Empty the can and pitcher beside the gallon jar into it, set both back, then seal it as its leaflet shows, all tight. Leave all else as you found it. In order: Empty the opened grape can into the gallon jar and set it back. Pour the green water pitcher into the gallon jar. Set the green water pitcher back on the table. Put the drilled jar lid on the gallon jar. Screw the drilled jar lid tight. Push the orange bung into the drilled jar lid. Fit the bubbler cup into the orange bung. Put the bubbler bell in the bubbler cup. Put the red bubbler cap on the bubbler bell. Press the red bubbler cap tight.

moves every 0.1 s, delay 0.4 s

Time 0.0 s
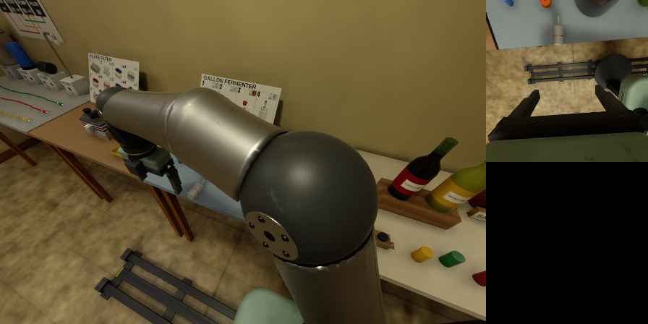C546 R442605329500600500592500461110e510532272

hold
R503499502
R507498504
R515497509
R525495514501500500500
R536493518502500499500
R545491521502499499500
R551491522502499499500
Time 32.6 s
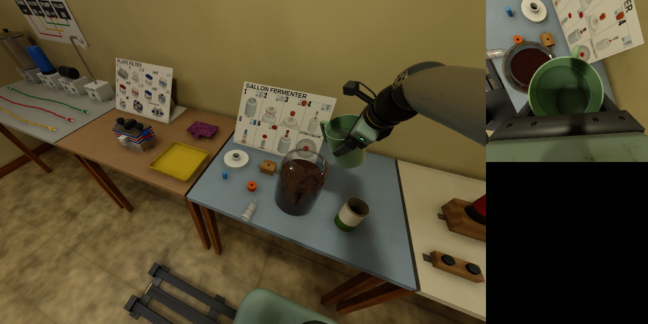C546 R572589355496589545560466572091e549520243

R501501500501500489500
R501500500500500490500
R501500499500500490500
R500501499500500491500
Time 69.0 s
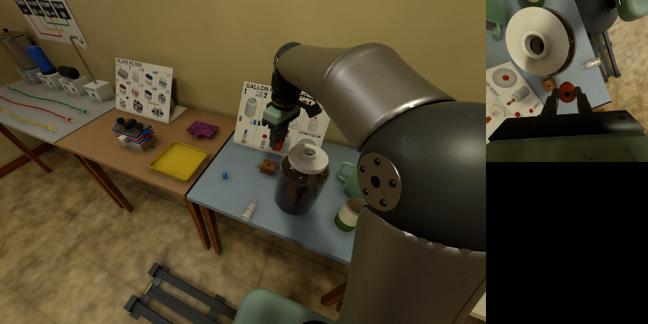C546 R527593361499600500429500429031e534526272

R522506495
R513510497500500500500
R506510499
R501507500
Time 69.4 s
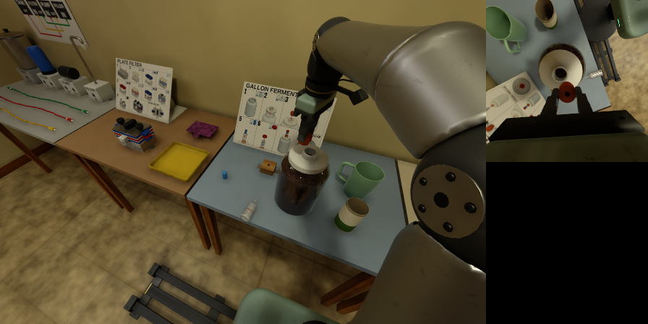C546 R544584355500600500430500429031e540524265

R500503501
hold
R500500500
hold
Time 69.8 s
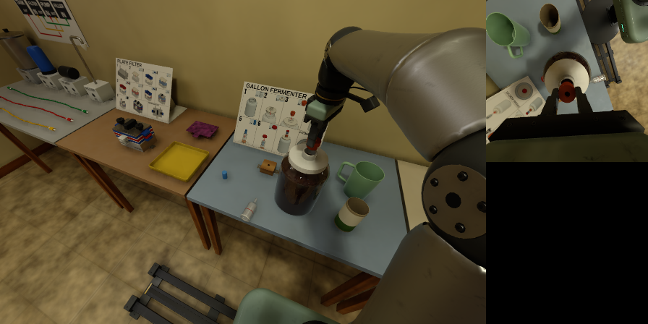C546 R549588354500600500430500428031e541523264

hold
hold
hold
hold
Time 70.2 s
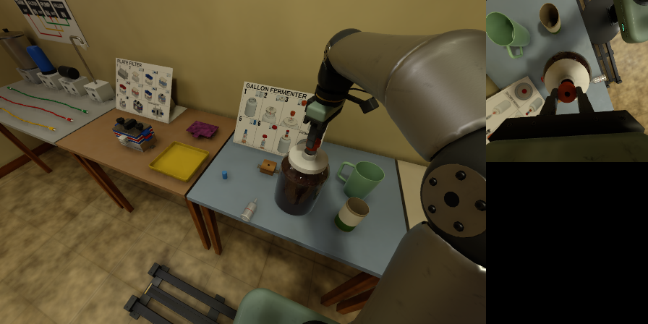C546 R549589354500600500430500429034e541523264

R499500501
hold
hold
hold
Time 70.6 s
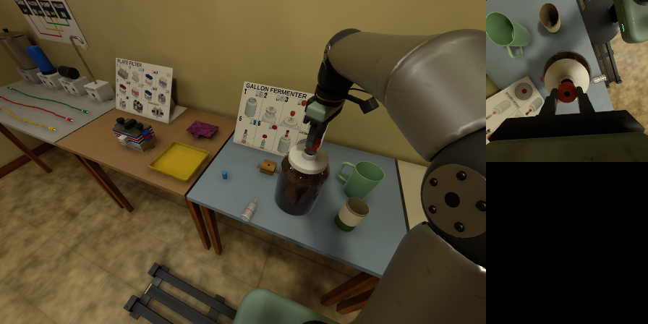C546 R549589354500600500430500428036e541523264

hold
R501503499
R501506499
R501509499501500500500
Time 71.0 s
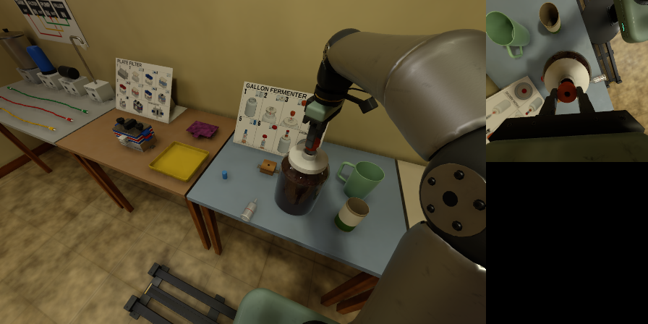C546 R549589354500600500430500428036e541523264

R500512500
R500512500
R500511500
R500509500
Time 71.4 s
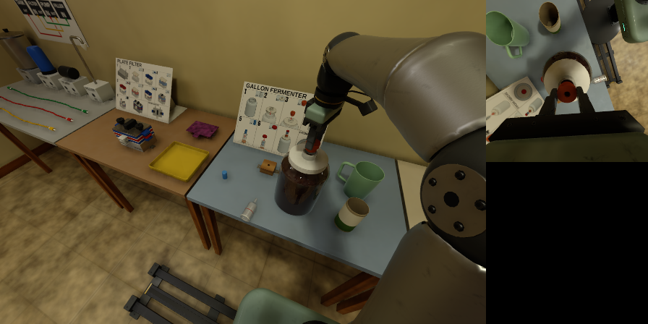C546 R549590354500600500430500429036e541523264

R500509500
R500510500
R500511500
hold
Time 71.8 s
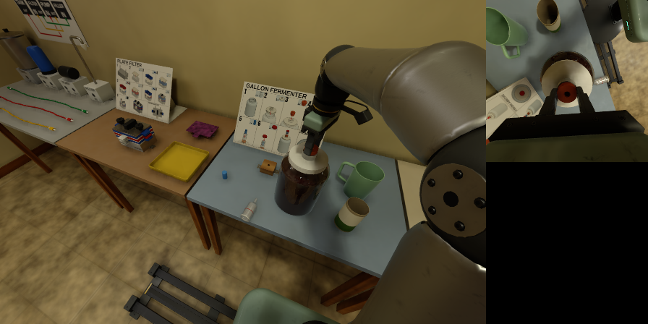C546 R549595354500600501430500428036e541523264

hold
R500511500
hold
R500512500
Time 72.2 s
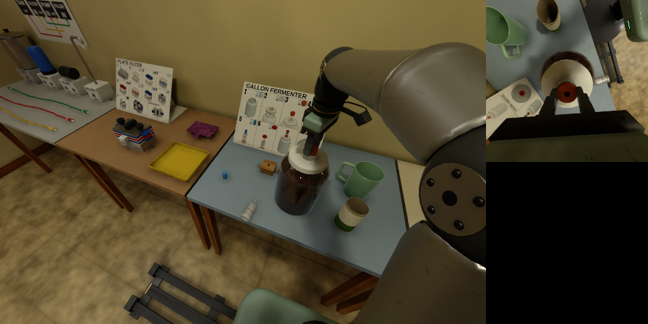C546 R549596354500600501430501428036e541523265

hold
hold
R500504500
R500506500
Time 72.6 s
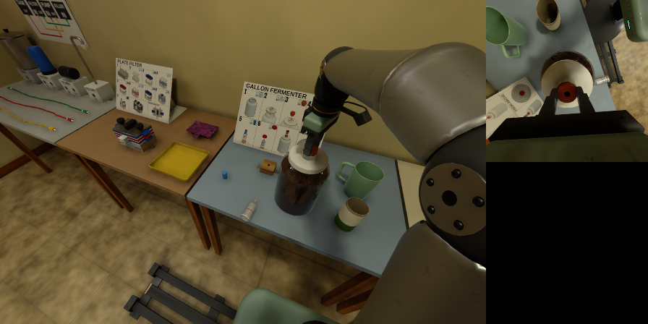C546 R549596354500600501430501428036e541523265

R500505499
R500503500499500500526
hold
R500502500
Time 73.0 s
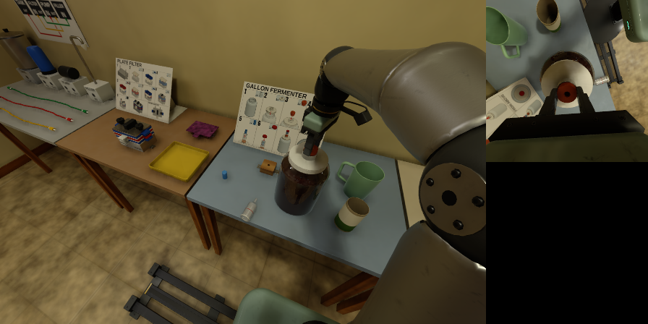C546 R549596354500600501430500428036e541523264

hold
hold
hold
R500495500
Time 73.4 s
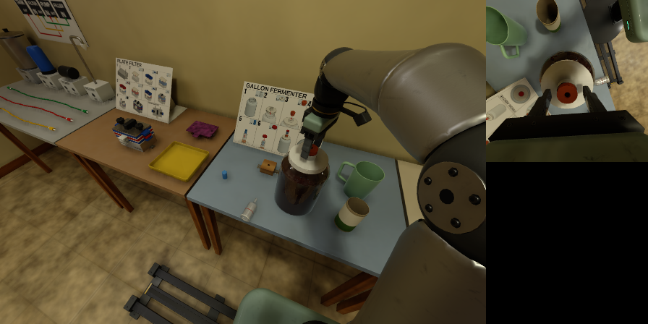C546 R549596354500600500430500428062e541524265

R500489499
R497485498500498499500
R493484496501496498500
R485484489501492497500
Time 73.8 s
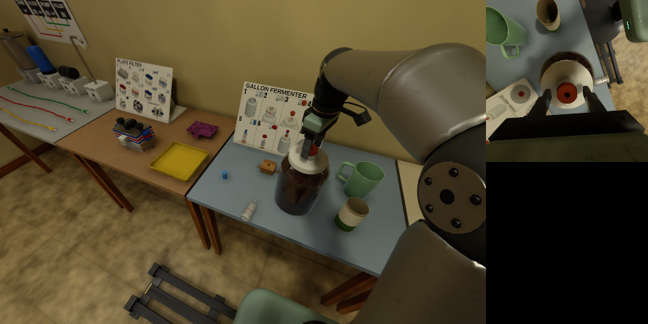C546 R549596354500600500430500428062e541524265

R477485482500487496500
R469490478500482494500
R464496476501479493496
R462503475501476492500
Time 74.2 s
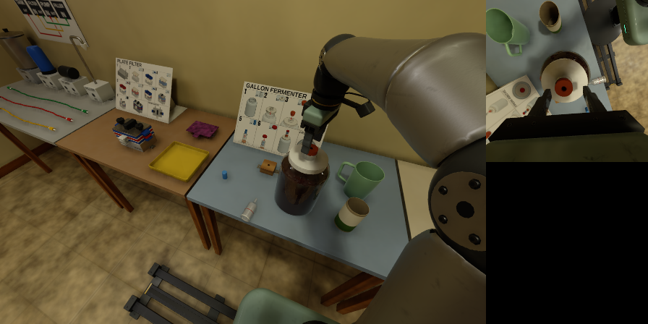C546 R547589352502600501434502425062e541523262

R462510475501475491500
R463516477501475492500
R465519479501474492500
R468524483501474491500
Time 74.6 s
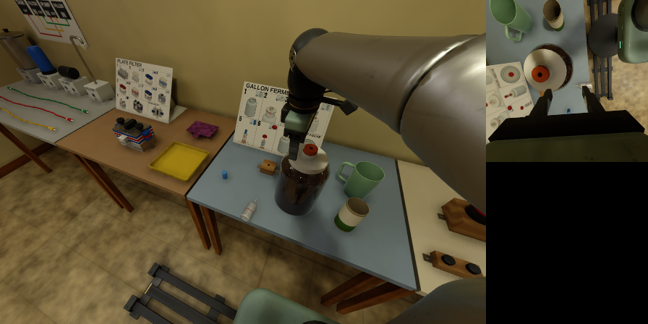C546 R532586342511599504458508409058e541521252

R470528486501474491500
R475534490501474492500
R479538493501474492500
R484541497501474492500
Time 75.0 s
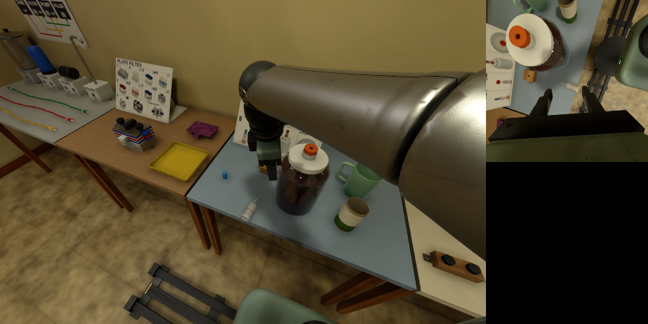C546 R516593332521597512499513401058e542520245

R488544501501475492500
R492548504501475492500
R494549507502475492500
R496550508502475492500
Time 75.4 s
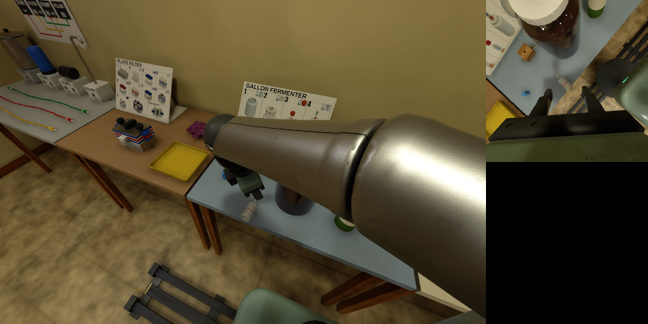C546 R506609328527593524540512409058e539520246

R497550508501477493500
R498543508501483495500
R499533507501489497500
R501521506500494498500
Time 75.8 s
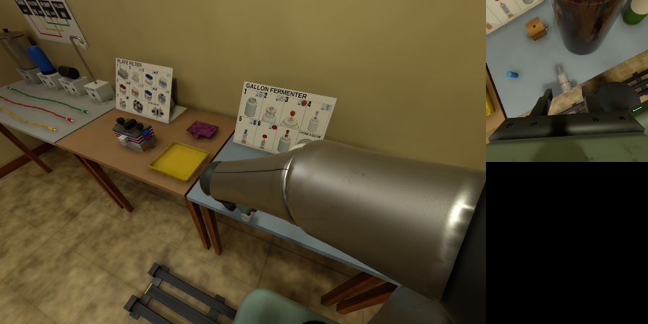C546 R502631331527589537573506431058e533522254

R503512505
R502505503
R501502501
hold
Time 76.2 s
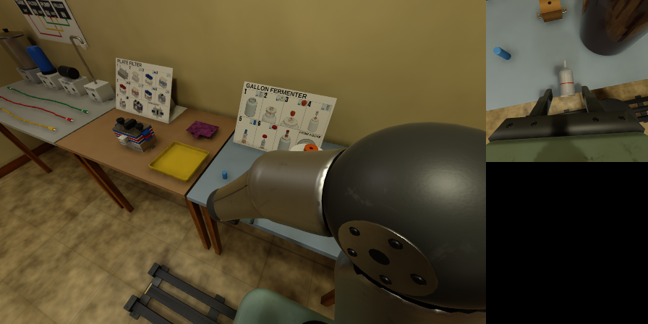C546 R502648334524587543587500451058e525526265

hold
hold
R501504503500500500494e494502501
R503510505e491504506
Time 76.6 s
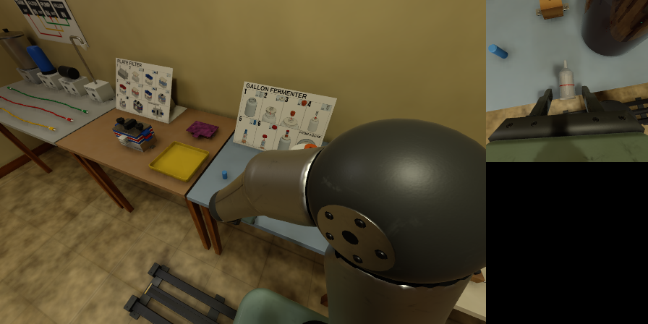C546 R502650335524587543587500451058e523527268

R504517508
R507521511
R505517509
R503511505
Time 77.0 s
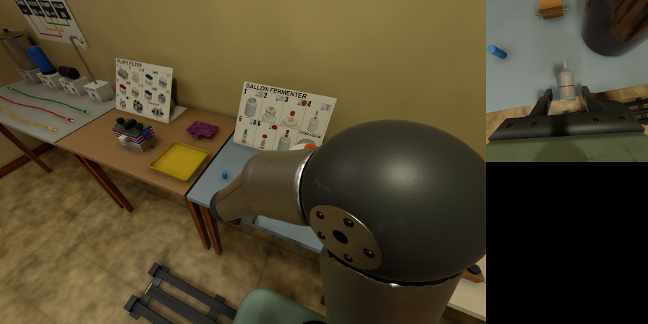C546 R503652336524587543587500451058e522527268

R501505503
R500502501
hold
R500500500500500500460
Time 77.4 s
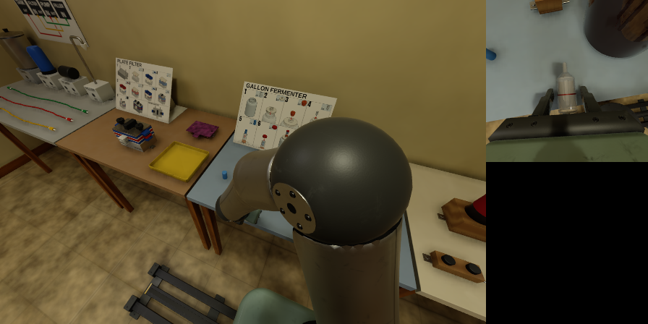C546 R505659339525587543587500451052e517531274

R500500500500500500460
R500500500500500500465
hold
hold
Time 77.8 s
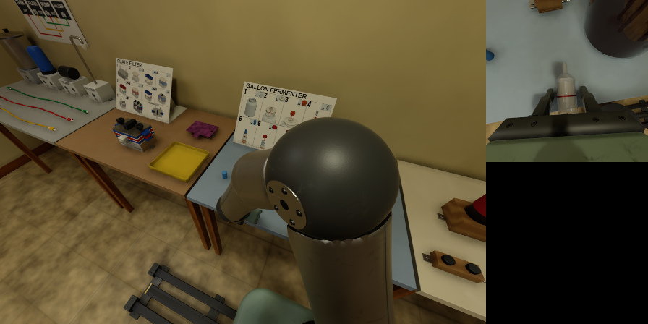C546 R505660340524587543587500451047e516532276

hold
R500494500
R500487500500500501500
R501476502498502504500
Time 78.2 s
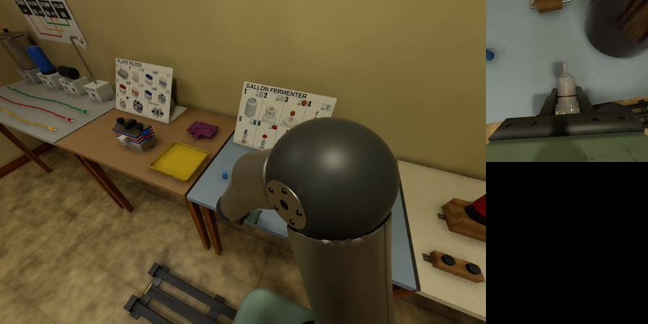C546 R505660340524587543587500451035e516532276

R503466504496505507500
R506457505493508512500
R508452506490510516500
R508448508488511520500
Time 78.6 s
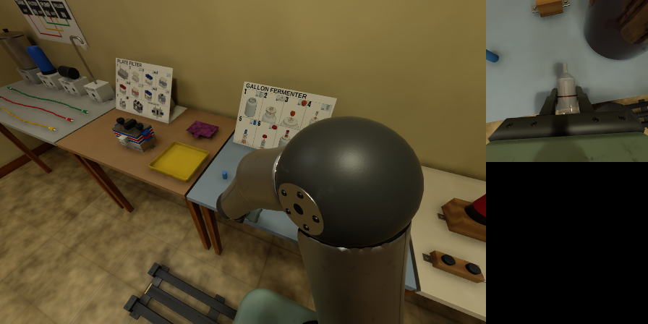C546 R505656340523587543587501451035e518530274

R506446508487512522500
R505445508486513523500
R506447508486513523500
R508448508486513523500
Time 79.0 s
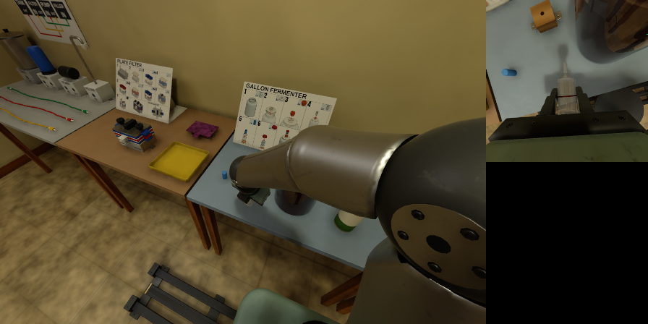C546 R508637342510595530578511439035e533524264

R509448508486513523500
R513450508486513523500
R517451508486513523500
R523453509486513523500
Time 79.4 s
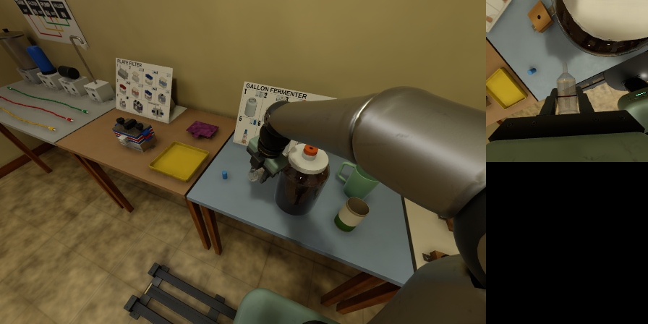C546 R511612346480597511559521422035e540522257

R529456509486513522500
R538462508486513522500
R544469507487513521500
R544478506488511518500
